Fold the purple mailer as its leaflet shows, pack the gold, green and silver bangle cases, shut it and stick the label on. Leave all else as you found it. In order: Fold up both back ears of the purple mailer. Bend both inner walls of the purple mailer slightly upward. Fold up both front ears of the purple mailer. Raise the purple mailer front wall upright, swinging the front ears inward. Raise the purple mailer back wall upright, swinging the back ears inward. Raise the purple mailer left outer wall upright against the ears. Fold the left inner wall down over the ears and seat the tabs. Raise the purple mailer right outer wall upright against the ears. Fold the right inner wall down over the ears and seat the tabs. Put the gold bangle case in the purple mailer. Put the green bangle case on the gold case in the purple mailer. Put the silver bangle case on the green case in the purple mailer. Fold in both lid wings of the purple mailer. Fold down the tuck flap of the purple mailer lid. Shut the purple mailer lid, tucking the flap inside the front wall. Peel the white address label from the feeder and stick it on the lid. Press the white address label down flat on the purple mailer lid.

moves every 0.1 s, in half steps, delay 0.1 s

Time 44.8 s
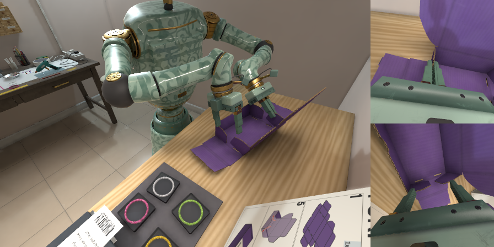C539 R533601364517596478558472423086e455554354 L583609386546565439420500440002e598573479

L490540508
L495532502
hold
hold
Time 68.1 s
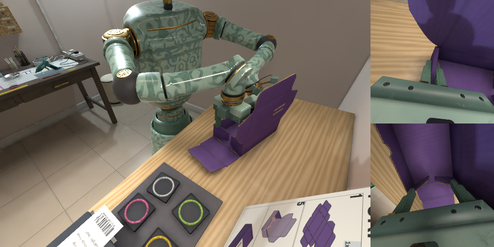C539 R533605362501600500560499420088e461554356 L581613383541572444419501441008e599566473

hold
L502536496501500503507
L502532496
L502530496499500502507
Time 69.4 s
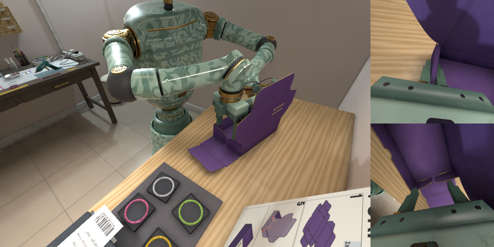C539 R529601360501600503534503406061e455549354 L581616383540574445419500441009e599567473

R459504464514588498487
R459504464514586498500
R459504464514586498487
R459506464514586498500
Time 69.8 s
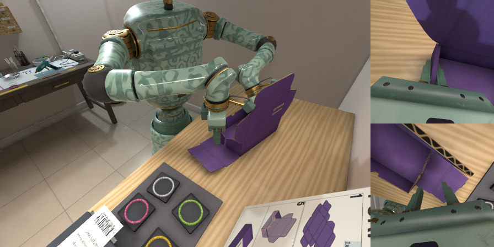C539 R519601352510599511462514409034e441547351 L581616383540574446419500441009e599567473

R456510461514584498475
R438532448516566494500
R423554437518544490492
R439562451514522489500
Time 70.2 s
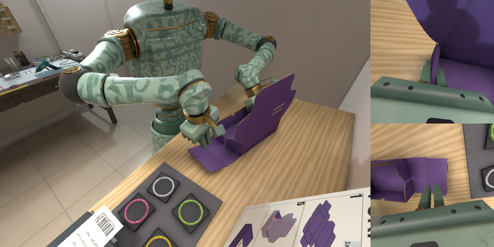C539 R508605343519597514425524438000e424550352 L581616383540574445419500441009e599567473

R467556472509506491500
R486538487504500495500
R494520493502500496500
R500508496
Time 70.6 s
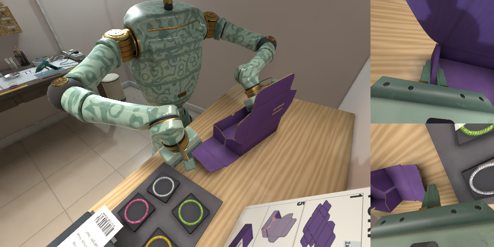C539 R500615338527595519424533444000e419555353 L581616383540574446419500441009e599567473

hold
hold
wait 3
R503504497
hold
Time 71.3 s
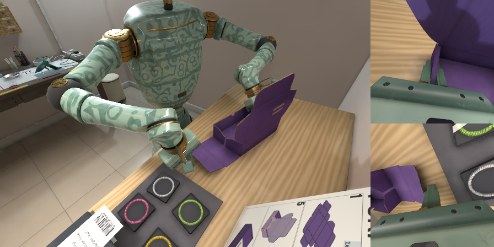C539 R500615338527594518424533444000e419555353 L581616383540574446419500441009e598567473

R503504497
hold
hold
R505514504
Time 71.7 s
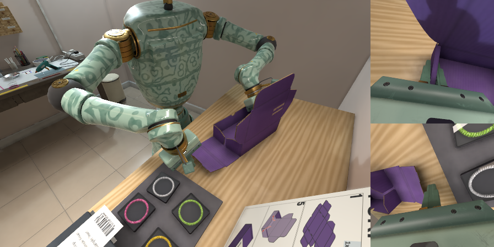C539 R501616337527594518424533444000e419555353 L581616383540574446419500441009e598567473

R509524509
R518518513503500499500
R526506516503500497500
R522498514505500494500
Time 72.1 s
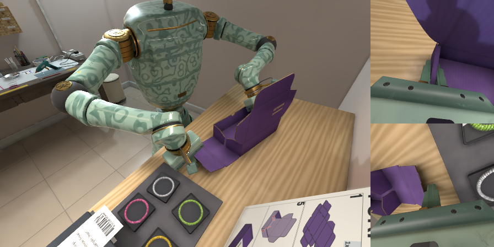C539 R504619340528594520424534445000e421557353 L581616383540574446419500441009e599567473

R517492510507500490500
R517482510512500483500
R520472514516500479500
R527466519516500474500
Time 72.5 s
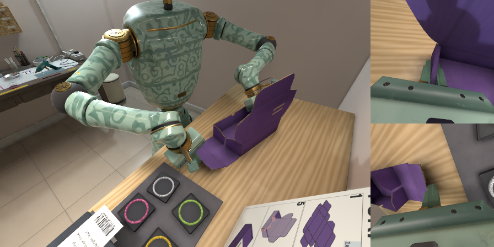C539 R507614343539588527429547448000e419558354 L581616383540574446419500441009e598567473

R529464518512500473500
R529470518511502476500
R526480516508502482500
R519490511505500489500
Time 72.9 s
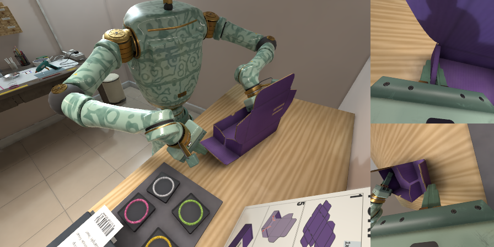C539 R513607347553578532438562453000e416559355 L581616383540574446419500441009e598567473

R511498505
hold
R504502500
hold
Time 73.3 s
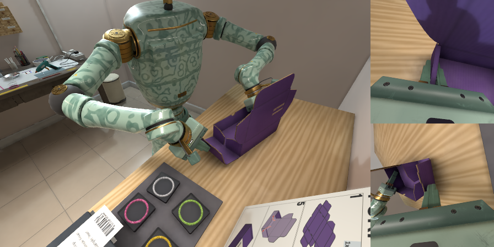C539 R514607348555577533439564453000e416560355 L581616383540574446419500441009e599567473

hold
R504522500502500501500
R506540501504498502500
R506546501502498505500
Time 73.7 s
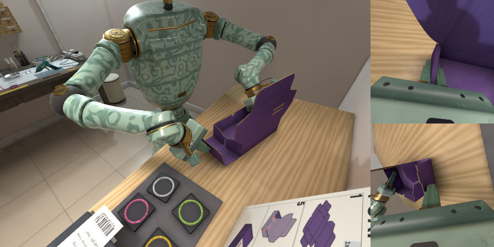C539 R514610348555576535439564454000e417562355 L581616383540574446419500441009e599567473

R505544502500498509500
R507536503500498511500
R509526504
R512514508501500503500
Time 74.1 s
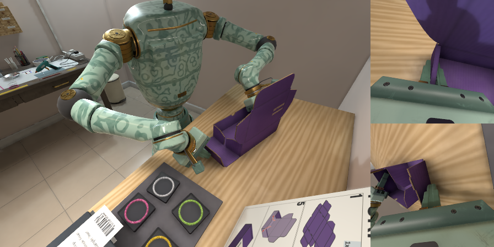C539 R515617348550579535436561453000e420564355 L581616383540574446419500441009e598567473

R517504512503500499500
R520498514507500494500
R520496514509498491500
R516496509506498492500
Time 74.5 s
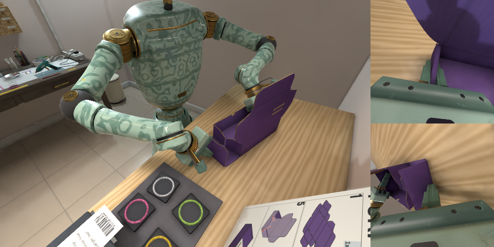C539 R517616350553576538439565455000e421565355 L581616383540574446419500441009e599567473

R510498507504500495500
R507502503
R505504502
hold
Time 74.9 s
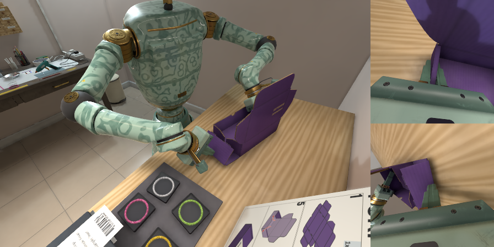C539 R518616351555574539440567456000e421565355 L581616383540574446419500441009e599567473

hold
R495484496495500502500
R486462487489502504500
R477444479484504506500
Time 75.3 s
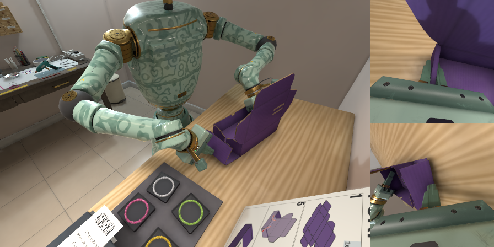C539 R517611350554576535439565454000e419563355 L581616383539574445419500441009e599567473

R472438474478506510536
R473450477476508513500
R480470482480510515500
R487488485486508511500
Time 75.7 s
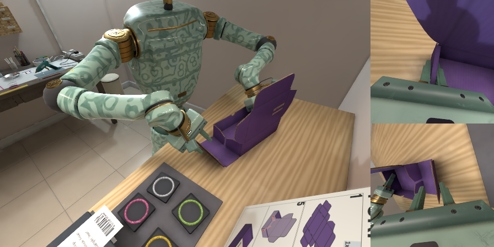C539 R511601346549585519431551449036e414554354 L581616383539574446419500441009e599567473

R495496491493502506500
R500500496498500504500
R501502498
hold
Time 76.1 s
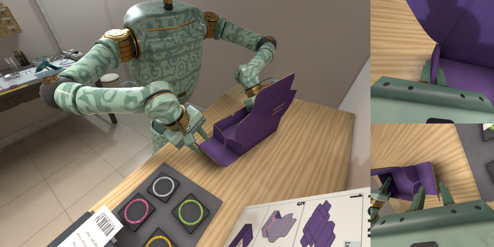C539 R510600345546587516429547448036e414553354 L581616383539574446419500441009e599567473

hold
R508530506506500492500
R515558511510500487492
R522566514509502489500
R526556516506502492479
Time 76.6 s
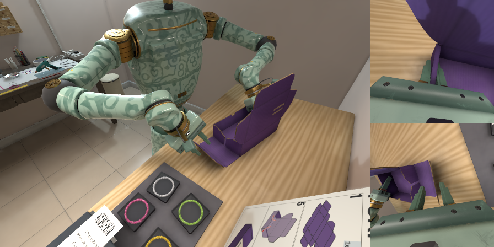C539 R512609347552583520432554451028e414559355 L581616383539574446419500441009e599567473

R515534511502500496500
R505512502500500500490
R503502499500500500500
hold
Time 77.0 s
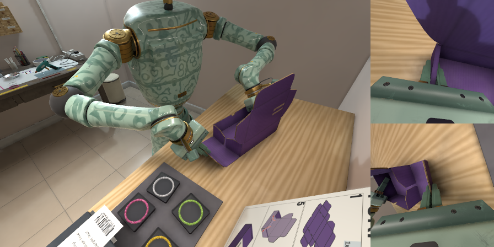C539 R514614349553582520433556452002e415561355 L581616383539574446419500441009e599567473

R504496500498500504500
R506488501495500506500e510482493
R509480504492500514500
R512472508487498518500
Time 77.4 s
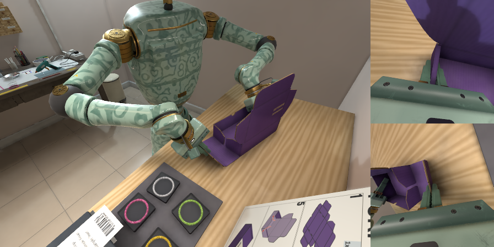C539 R514612349550585518430551450002e418558354 L581616383539574446419500441009e599567473

R517468510483498523500
R522466514482498525500
R528466517481498527500
R530468520481500527500
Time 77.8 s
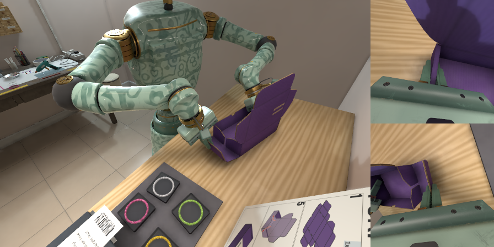C539 R517605351532595505422529444002e430549351 L581616383539574446419500441009e599567473

R532472521482500525500
R533476524484498521500
R535480525485498518500
R535484525488500517500
